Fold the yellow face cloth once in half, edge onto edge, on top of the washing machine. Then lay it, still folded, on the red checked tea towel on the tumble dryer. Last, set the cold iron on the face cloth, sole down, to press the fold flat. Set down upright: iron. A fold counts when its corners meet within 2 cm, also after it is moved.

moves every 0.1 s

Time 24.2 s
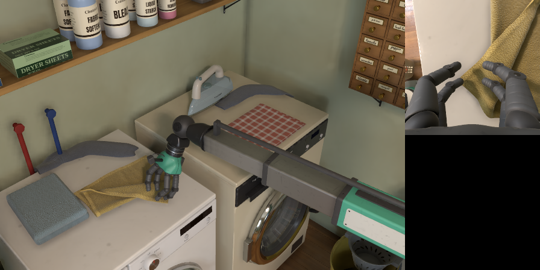C537 R454759515463589474441500581041t518471646i518528646m482528646r482472647e497704516

R497511498508500489500t500500501i500501501m500501501r500500501
R498508500506500491500t500503500i500495500m500495500r500506499
R498504502t500512497i500482496m500482496r500519495
R497502504t500505500i500496500m500496500r500504500
R497501504t500507499i500492498m500492499r500507499
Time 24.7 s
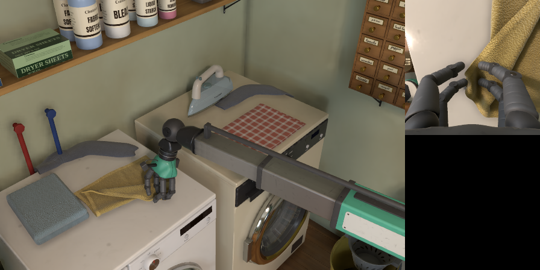C537 R453762515473594480441500581025t518479646i518519645m482519644r482482644e490704513

R498500504t500514496i500482494m500483495r500517495
R497501504t500502500i500496500m500498501r500502501
R497500504t500509497i500487496m500488496r500513496
R498499503t500517493i500477489m500476488r500524488
R498500504t500528484i500464476m500464476r500536476
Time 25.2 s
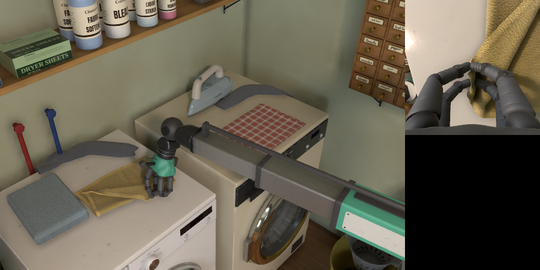C537 R452762517472594480441500581000t518492642i518502640m482509642r482491642e489705514

R498499504t500523487i500470479m500464476r500536476
R498500503t500524486i500470479m500463475r500537475
R497500503t500524485
R498500503t500525485i500469478m500462474r500538474
Ri500469477m500462473r500538473
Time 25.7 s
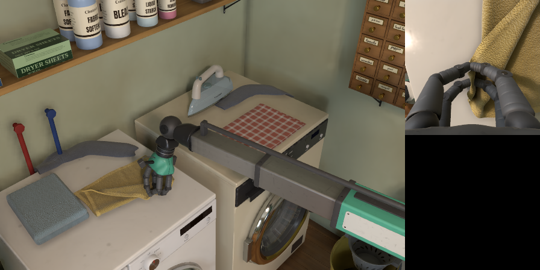C537 R451762519472594480441500581000t518493643i518502641m482509643r482492643e488705516

R500497502498501504500
R501491504495503510500i500468476m500461472r500539472
R501487505494505513500t500525483
R500484506494506514500
R500487506496504511500
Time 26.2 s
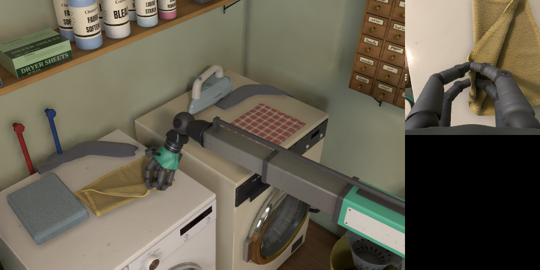C537 R450756521453585475448497585000t518493643i518502641m482509643r482492643e497704521

R500494503498502506500
R500499500
hold
hold
hold
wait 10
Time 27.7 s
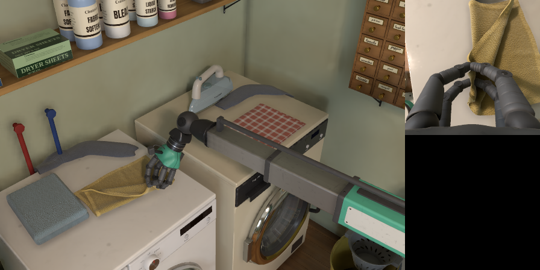C537 R450756522450583474449496586000t518493643i518502641m482509643r482492643e500705521

R499492504499503506500
R498485509498507512500
R498482513499509514500
R495482515500510514500
R494483519502511513500
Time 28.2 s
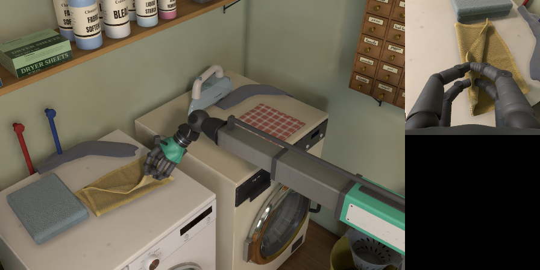C537 R448748527432571480461489591000t518493643i518502641m482509644r482492643e508704522

R492485522504512511500
R489489525506513508500
R488492527507514505500
R487497527508515502500
R486502527508515498500
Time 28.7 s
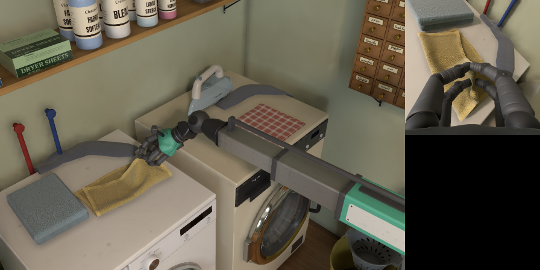C537 R441743543423563509490473596000t518493643i518502641m482510644r482493643e508704521

R485507526506514495500
R486511524505513492500t500496504i500507506m500504503r500493504
R488514520503512489500t500497504i500505506
R489516516501512488500t500499503m500504502
R491518513499511487500t500504500i500499501m500502500
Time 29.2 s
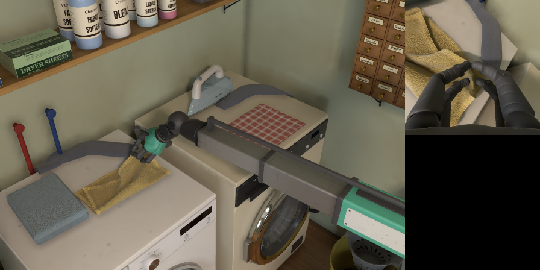C537 R434750555440574530506467594000t518491647i518507647m482513647r482487647e493704521

R492518510497509486500t500505500i500496500
R494517509496508485500t500505500i500495500
R495515507495507486500t500505500i500495500
R497510504497505492500t500507499i500494499
R499503501499502497500t500515492i500479489m500482492r500519492
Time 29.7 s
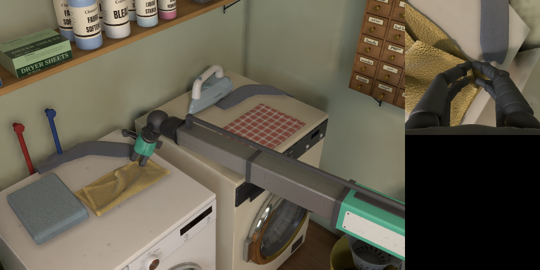C537 R432758559461587531512471595000t518494648i518506649m482513646r482486647e477705525

Rt500527482i500462473m500464479r500537478
Rt500535473i500452457m500457467r500544466
Rt500534475i500452458m500462471r500538470
R500499500499500501500t500532476i500454460m500464473r500536472
R500497501498498505500t500521486i500466476m500475485r500526484
R501495502496496509500t500503497i500490493m500495499r500506498
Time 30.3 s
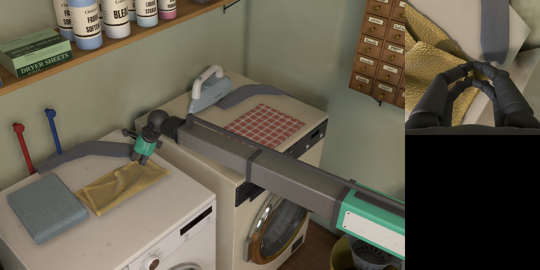C537 R432757559458586529511473596000t518497646i518506648m482504643r482495643e478704526

R501494503495496510500t500488501i500510499m500511504r500489503
R500493503494496509500t500492501i500507500m500507503r500493503
R501493503494496509500t500486501i500514501m500514502r500487502
R501493503494496509500t500495500i500506501m500506501r500495501
R500494503494496508500t500490500i500512500m500512500r500489500
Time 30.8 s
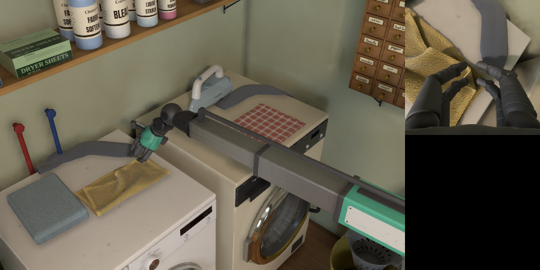C537 R432753560442580516508485599018t518482647i518516647m482517647r482484647e487704534

R500493503494496507500t500497500i500504500m500504500r500496500
R500492503494496507500t500490500i500511500m500511500r500489500
R500492503494496506500t500497500i500504500m500504500r500496500
R500493503494496506500t500490500i500511500m500510500r500489500
R500493502495496505500
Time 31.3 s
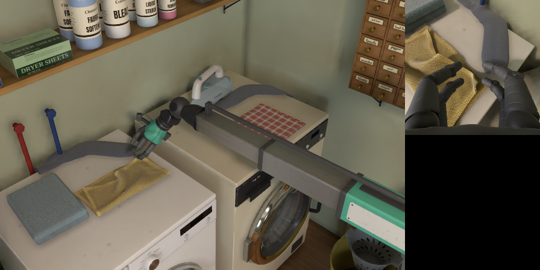C537 R432749562431573503501498600038t518473647i518527647m482527647r482473647e492704543

R500496501497498503500m500506500
hold
hold
hold
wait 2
R499509505500498493500t500501500i500498500m500499500r500501500
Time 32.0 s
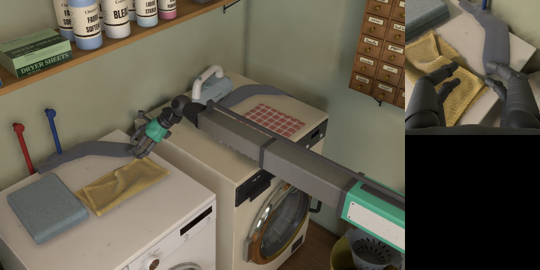C537 R432748562430571499500500600050t518467647i518533647m482533647r482467647e493704545

R498517509501496487500t500502499i500498499
R496519508501496485500t500506499i500493499m500493499r500507499
R497517505500498485500t500501500i500499500m500499500r500502500
R497514503500499487500
R497511501500499489500i500502500
